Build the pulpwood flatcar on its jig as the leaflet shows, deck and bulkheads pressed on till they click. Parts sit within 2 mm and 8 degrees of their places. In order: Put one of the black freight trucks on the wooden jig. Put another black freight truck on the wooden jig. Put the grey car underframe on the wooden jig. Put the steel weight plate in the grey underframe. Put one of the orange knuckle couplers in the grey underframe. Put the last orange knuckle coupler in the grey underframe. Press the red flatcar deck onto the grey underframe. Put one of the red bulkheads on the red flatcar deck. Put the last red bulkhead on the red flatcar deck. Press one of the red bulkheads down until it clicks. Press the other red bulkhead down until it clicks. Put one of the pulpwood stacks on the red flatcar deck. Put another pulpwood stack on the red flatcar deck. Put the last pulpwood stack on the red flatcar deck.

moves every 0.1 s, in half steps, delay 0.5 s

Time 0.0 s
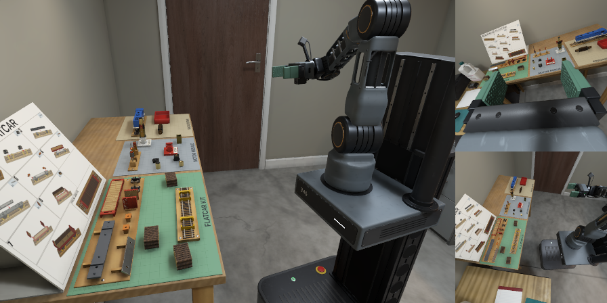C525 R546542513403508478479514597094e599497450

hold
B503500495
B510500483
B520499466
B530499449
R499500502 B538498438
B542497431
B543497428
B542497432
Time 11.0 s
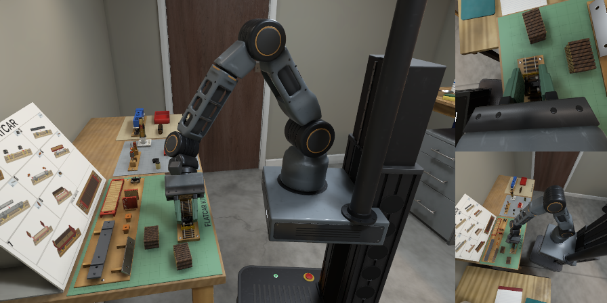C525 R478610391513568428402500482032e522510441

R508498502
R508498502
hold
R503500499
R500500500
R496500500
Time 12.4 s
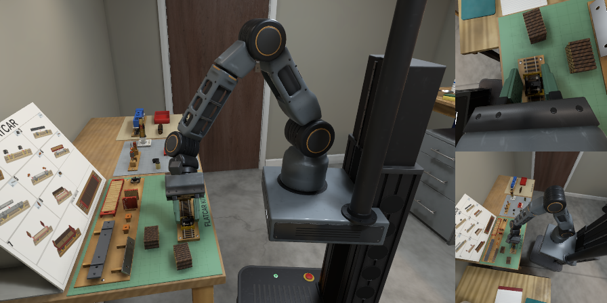C525 R479610391513568428402500482035e522510441

R427482578507502500500
R425492581511504502500
R425498581512504503500
R424500583512504503500
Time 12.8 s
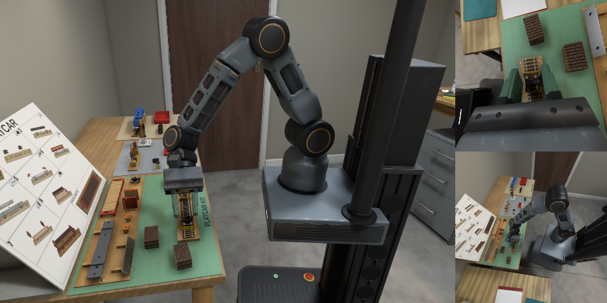C525 R476604394513569428402500482037e524508443

R424502583511504502500
R425504581511504502500
R425508581515504502500
R425510581517504503500
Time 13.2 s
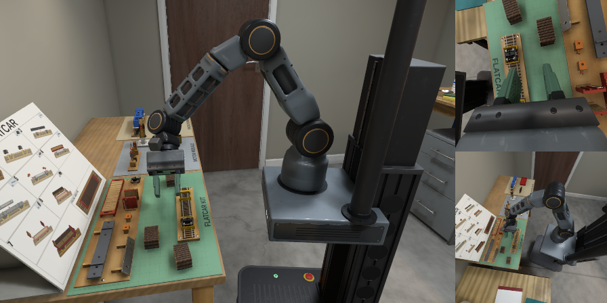C525 R460602411511573433401500484040e519511449

R432512574
R440516564504502500500
R458520545
R475520527502500501500
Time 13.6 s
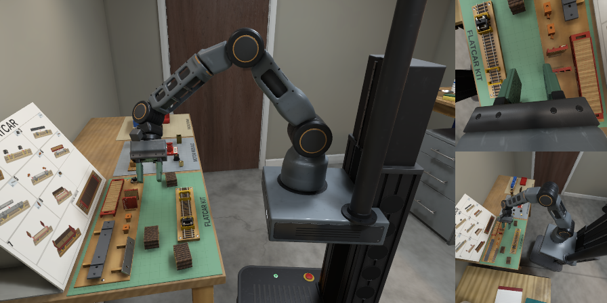C525 R444602428509579439401501487040e511517455

R490512510
hold
hold
hold
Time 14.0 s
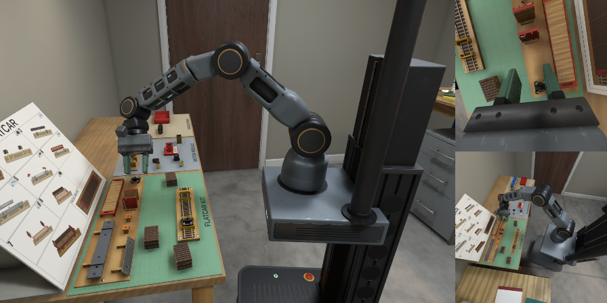C525 R433605441508582443401501488040e504524459

R500514500
R500526500
R498528499
R498518499
R501512498
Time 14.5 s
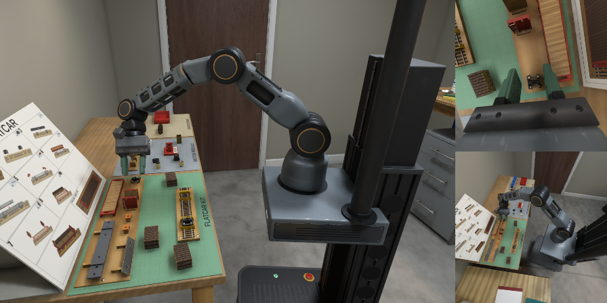C525 R431607443507582443401500488040e502528461

R500508500
R500504500
hold
R500500500500500500475
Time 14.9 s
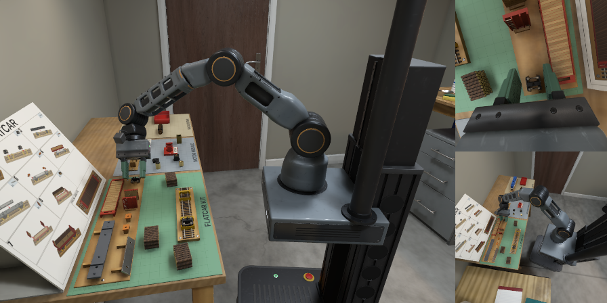C525 R431611443507582443401501488040e500530461

R500500500
hold
hold
hold
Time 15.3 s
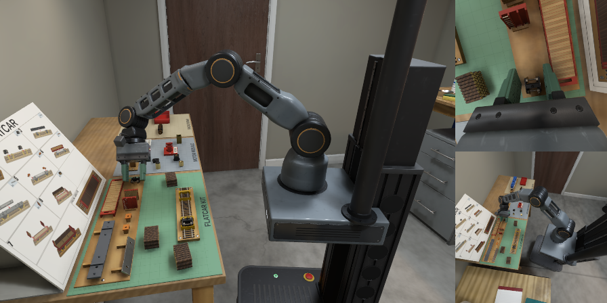C525 R431613443507582443401500488040e500530461

hold
hold
hold
R506480497
R517462491
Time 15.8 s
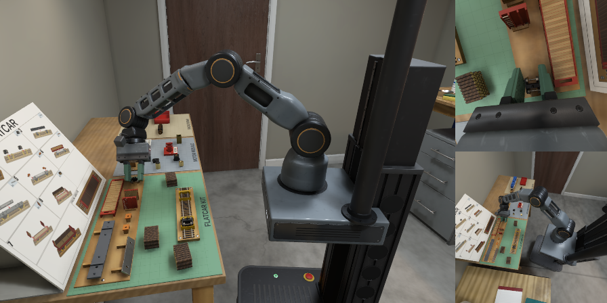C525 R431613443507582443401500488025e500530461

R544456477
R573464461500496500500
R593476452
R599488449498494499500
R599498449498494499500
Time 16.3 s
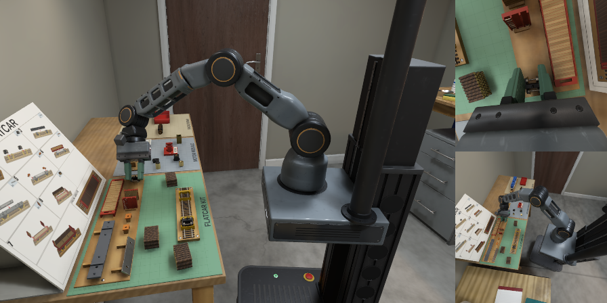C525 R431610442507582443401500488025e500529461

R596502449
R592506454500496500500
R580510458
R556516470
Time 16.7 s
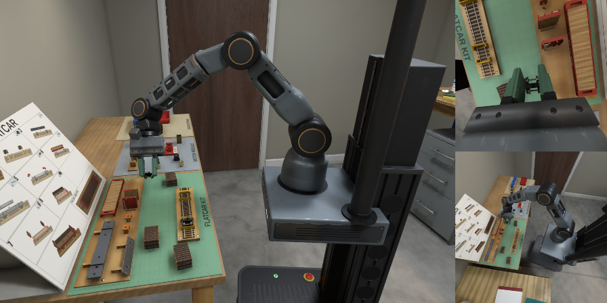C525 R447604434508582444401500486025e511517457

R533518482499498497500
R516512493
hold
hold
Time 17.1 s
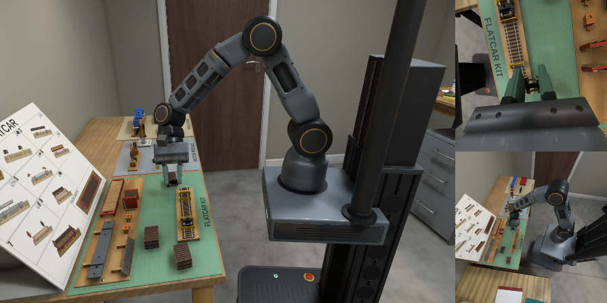C525 R466605424509582444401499483025e523508453

hold
R498506499
R500514500
R500516500
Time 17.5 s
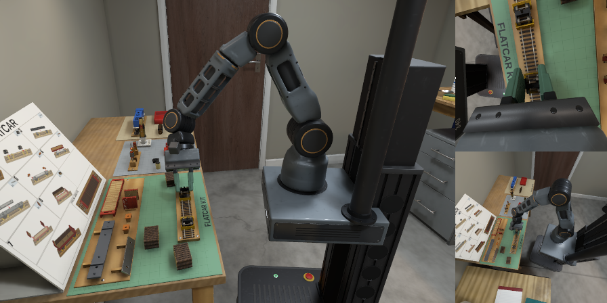C525 R473608421511582443402501482025e526506451

R500514500502500501510
hold
R500504500
hold
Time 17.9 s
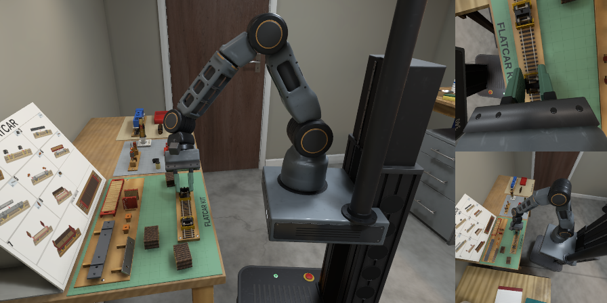C525 R473608421511582443402501482025e526507451

hold
hold
hold
hold
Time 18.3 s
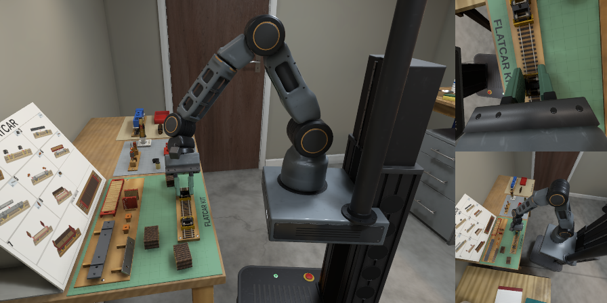C525 R473611421511582444402500482028e524507451

R499482497
R493464492498500499505
R474458469497500501500
R454466443494500499500
R442476425486500496500
R439484418479500497500
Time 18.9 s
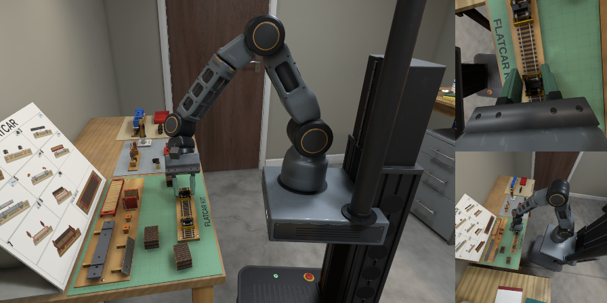C525 R473611421511582444402500482035e524507451

R437492417479500497500
R435496416479500497500
R432498417479500497500
R434498418479500497500
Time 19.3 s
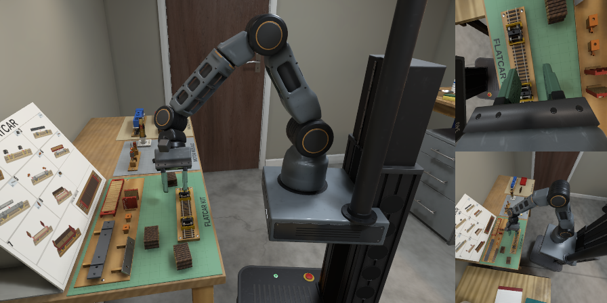C525 R466603412511580441402501482040e525507449

R436500419477500496500
R439504421474500497500
R443512430
R452518440491502499500
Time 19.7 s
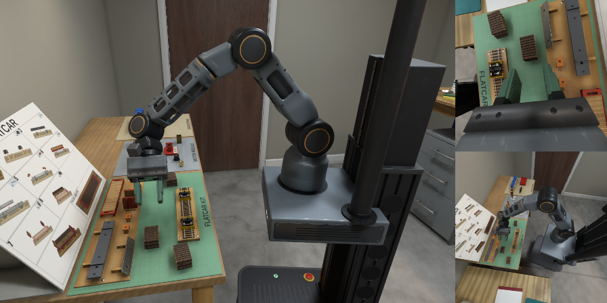C525 R451601393514569429402501481040e511517442

R466522459497502501500
R481524477
R491514492
R497506498
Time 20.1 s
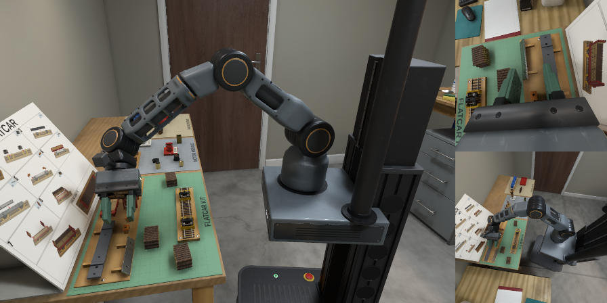C525 R439602377516558420402501481040e501530436

hold
hold
R499510502
R500522500
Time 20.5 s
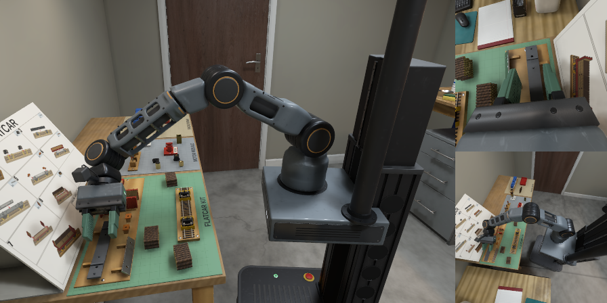C525 R434606371516557419402500481040e497537433

R500526500
R500520500
R500510500
R500504500498500499500
R500502500500500500475
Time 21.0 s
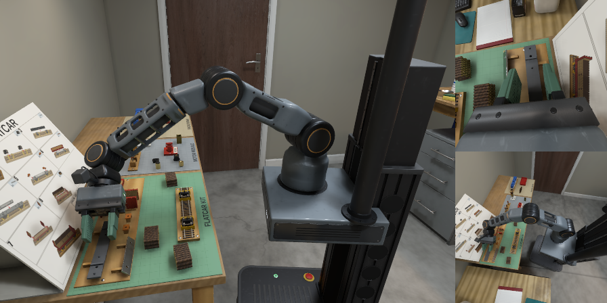C525 R434607371515557419402500482040e497538433

hold
hold
hold
hold
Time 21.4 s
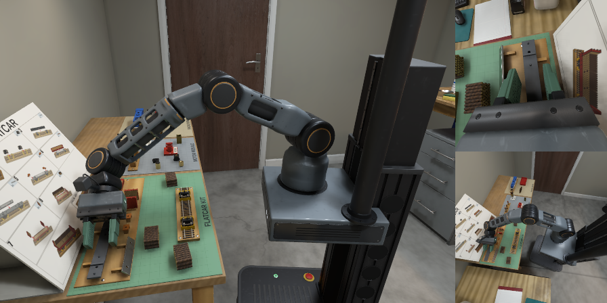C525 R434611371515557419402500482040e496540432

R500500500
hold
hold
R506484506
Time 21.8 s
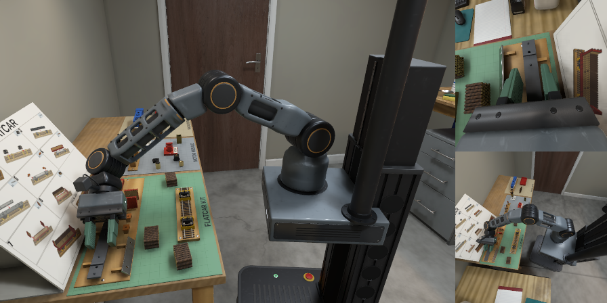C525 R434611371515557419402500482029e496540432

R514470512
R537464533
R558472552
R574478564
R578486566
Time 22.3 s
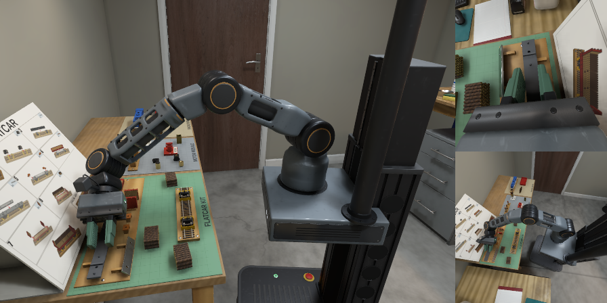C525 R434611371515557419402500482025e496540432

R578494568
R578496568
R578498568
R577500567
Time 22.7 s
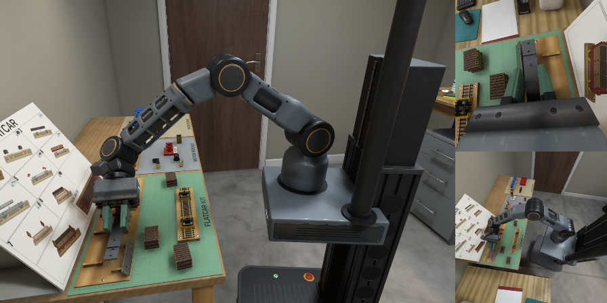C525 R442605379515557419402500482025e501530436

R571502562
R561504554
R545510538
R530512524
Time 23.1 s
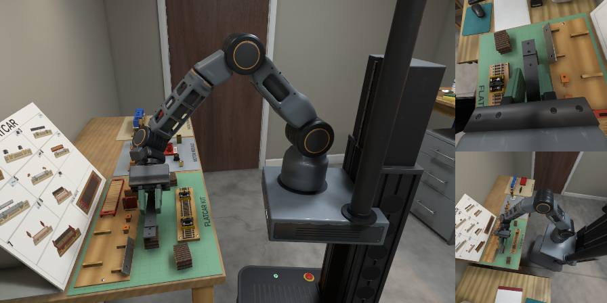C525 R459603393515557419402500482025e511518443

R514508512
hold
hold
hold
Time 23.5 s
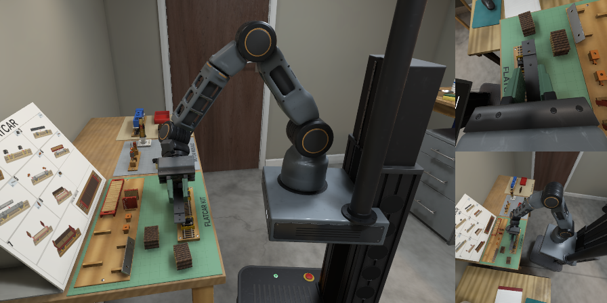C525 R474604405515557419402500482025e520510450

R501506498
R501512498
R501514498
R500512500500500500510
R500508500
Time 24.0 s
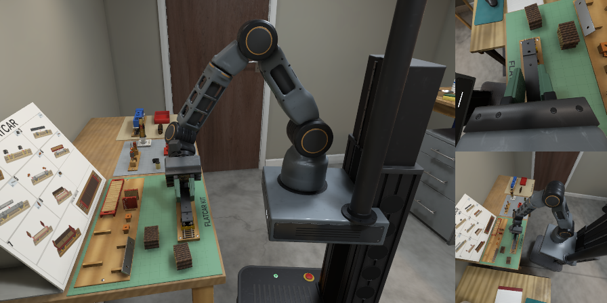C525 R475605407515557419402500481025e520510450

hold
hold
hold
hold
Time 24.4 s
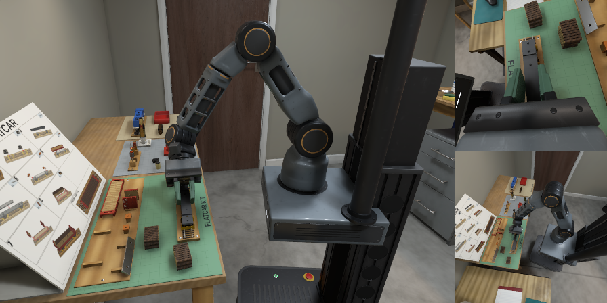C525 R476607407515557419402500481025e519511450

R500480500
R498458496
R490438478
R480430458502500501492
R473442443507502508500
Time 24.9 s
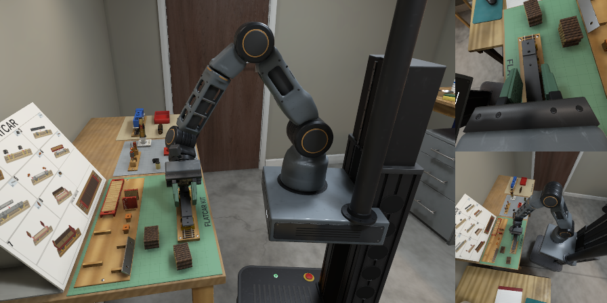C525 R476608407515557419402500481035e518512450

R466464434513504517500
R459484423516504523500
R454494416518504524500
R453502410518504524500
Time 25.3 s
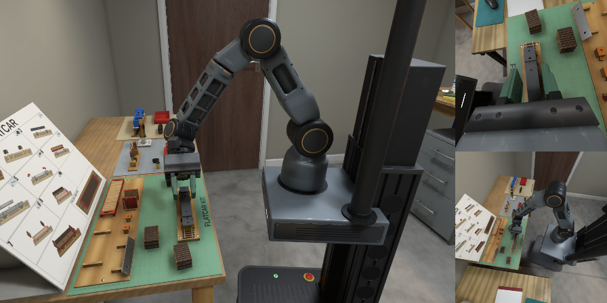C525 R475600405515557419402500482035e522509449

R452508412517504526500
R457518419517504526500
R461528431516504523500
R470544444
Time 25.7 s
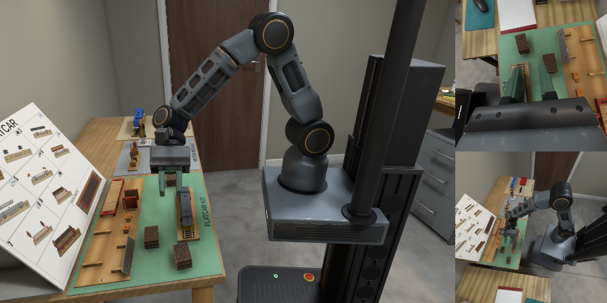C525 R468592392508565424402492483027e528506444

R477556456
R485554475
R493540489
R498520499
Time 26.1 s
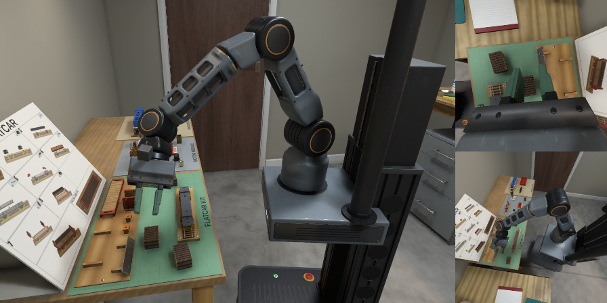C525 R458593373494574433404476483027e525509436

R500508500502500501500
hold
hold
R496510502
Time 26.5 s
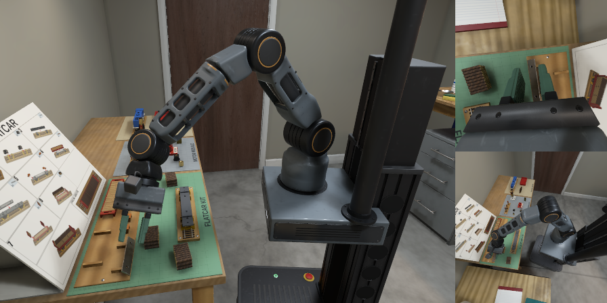C525 R453604364489576436406472483027e518516428

R495520501
R493526500
R491526499
R493522500
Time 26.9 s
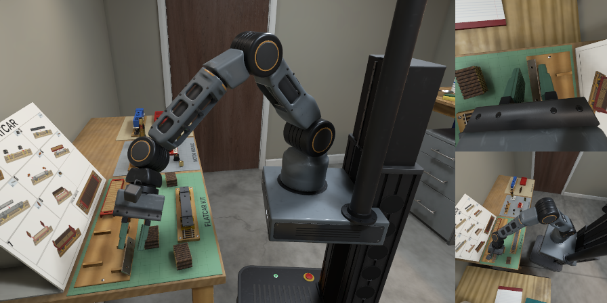C525 R453606363488577437406471483027e518517428

R494518499
R497512498
hold
hold
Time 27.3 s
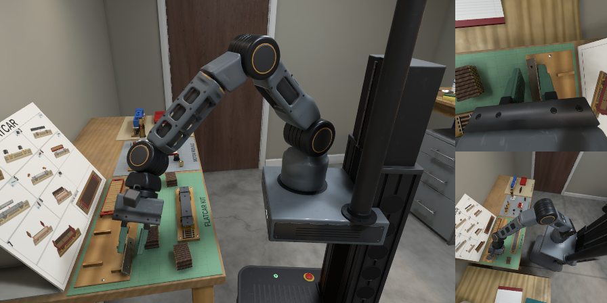C525 R452609364488577437406472483027e516518427

R500504500499500502497
hold
hold
hold
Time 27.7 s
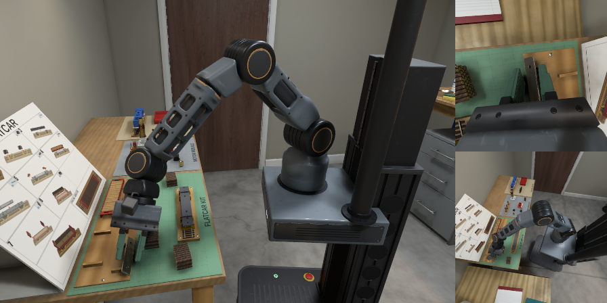C525 R451613363488577437406471483027e513521426

hold
R500504500502500501497
hold
R500502500500500500497
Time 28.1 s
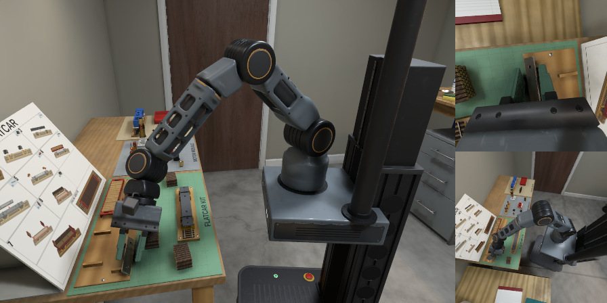C525 R451613363488576436406471483027e514521426

hold
R498502499500500500497
hold
hold
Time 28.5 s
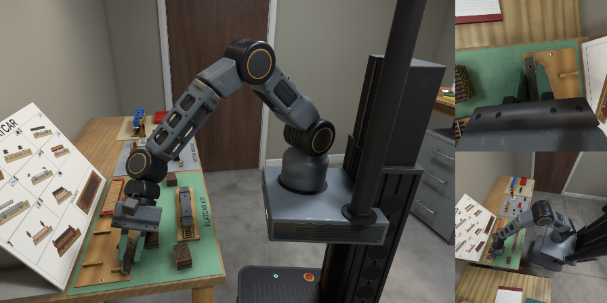C525 R451613363488577437406471483021e514521426

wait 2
R497496498502500492500
R494492499503500483500
R488488497504500477500
R486490496504500472500
R485494498504500472500
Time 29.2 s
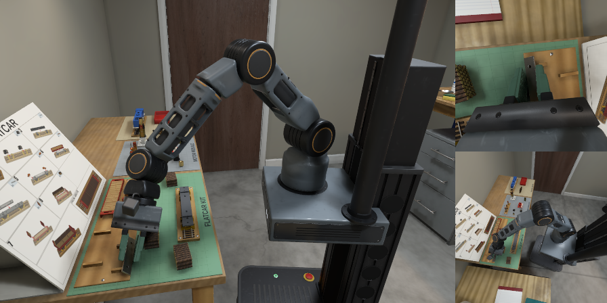C525 R451613363488577437406471483019e514521426

R484498500505500475500
R488502500505500484500
R494506499503500490516
hold
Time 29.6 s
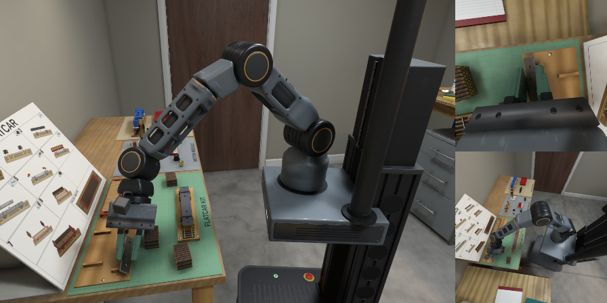C525 R450612363496579438403481482018e512523426

R498502499
hold
hold
hold
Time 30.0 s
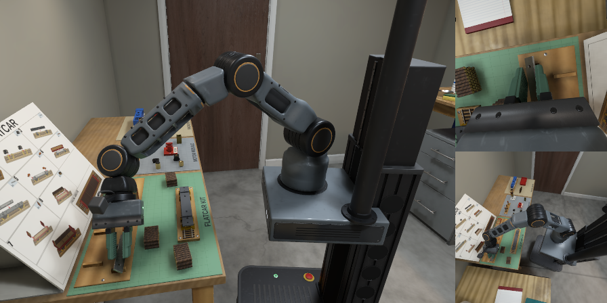C525 R446611363509580441402498482016e507528425

hold
hold
R498496503488500497500
R496494507479500497500
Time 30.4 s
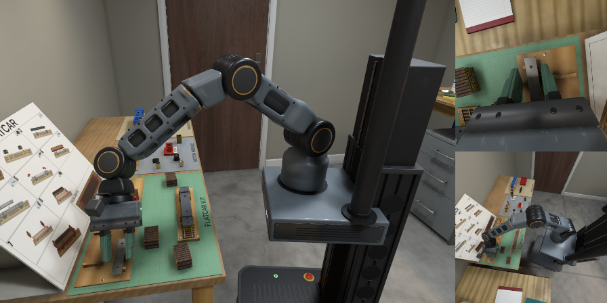C525 R446612363511580442402500482034e506529424

R496496511477498496500
R498496508481498496500
R498498503
R499500502496500500500
hold
R500500500500500500476
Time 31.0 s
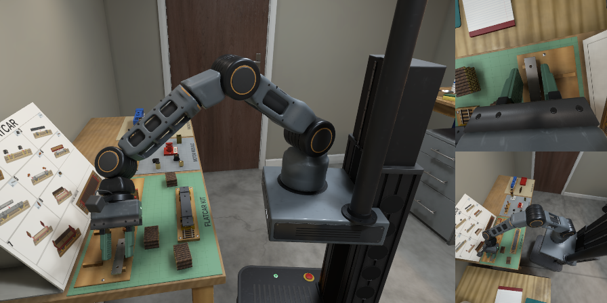C525 R446611363512574434402500482034e505530427

R500500500
hold
hold
hold
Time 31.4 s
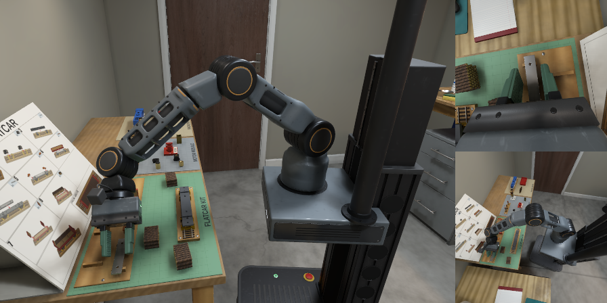C525 R445611364513570430402500481034e504530427

hold
hold
hold
R506482510
